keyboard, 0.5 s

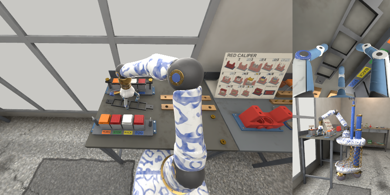R -116 565 432, 0 100 -1, 16 0 99, 82, tips 0 -47 148, 43 26 146, -43 26 146. Base. Head 0 50. Camera 1440, 0 77 64, 100 0 0

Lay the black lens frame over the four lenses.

> r14 s1 x18 thumb 0 6 -1 index 5 1 0 middle 1 -1 0
